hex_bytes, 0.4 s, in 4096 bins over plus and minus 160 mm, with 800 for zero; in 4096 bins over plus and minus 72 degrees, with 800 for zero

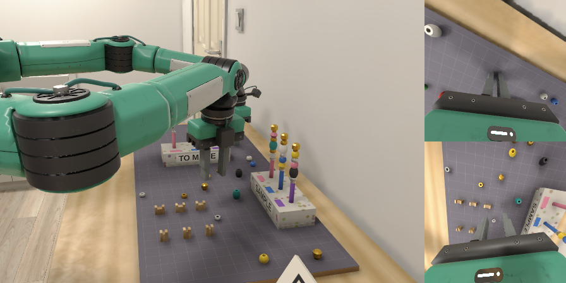R 4 346 739, -5 100 7, 85 0 52, 32. L 72 425 1141, 0 100 0, 48 0 -88, 9. Base. Camera 450, 0 35 94, 100 0 0

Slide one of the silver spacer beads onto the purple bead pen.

800800800800800800B667117E078F800800800B46800800800
